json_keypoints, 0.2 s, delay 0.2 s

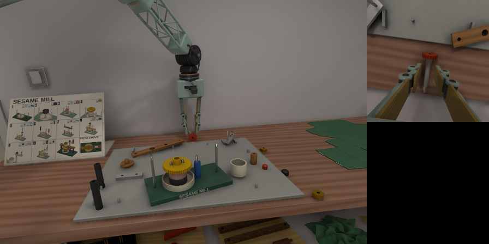R 779 -655 50, 5 0 -100, 1 100 0, 36. Base. Camera -128 -547 372, 95 -7 -30, -10 -99 -6
{"arm": {"points": [772.5, -655.0, 170.3, 778.2, -682.5, 50.3, 778.9, -626.9, 50.5]}, "base": [0.0, 0.0, 0.000]}

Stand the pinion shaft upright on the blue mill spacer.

{"arm": {"points": [772.5, -654.8, 149.6, 778.6, -682.7, 29.7, 779.3, -626.9, 29.8]}, "base": [0.0, -0.1, 0.000]}
